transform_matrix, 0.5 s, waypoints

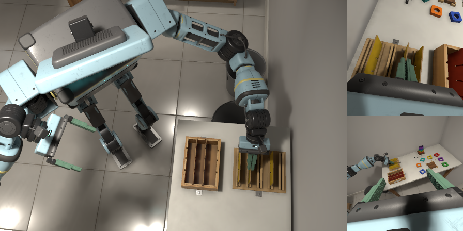R 374 -190 505, 67 53 -52, 63 -78 2, 110. L 649 266 73, 48 -44 -76, -67 -74 1, 3. Base. Camera 812 -127 1533, -33 18 -93, 59 80 -5
right matrix: 0.397 0.629 0.668 0.374 0.343 -0.777 0.528 -0.190 0.851 0.020 -0.525 0.505; gripper: 0.110
left matrix: 0.562 -0.673 0.481 0.649 -0.506 -0.740 -0.443 0.266 0.654 0.005 -0.756 0.073; gripper: 0.003
base: 0.000 0.000 0.000

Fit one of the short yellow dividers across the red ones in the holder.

right matrix: 0.398 0.628 0.669 0.375 0.344 -0.778 0.525 -0.190 0.851 0.022 -0.525 0.505
left matrix: 0.553 -0.677 0.486 0.649 -0.503 -0.736 -0.453 0.266 0.664 0.006 -0.747 0.103; gripper: 0.000
base: 0.000 0.000 -0.001
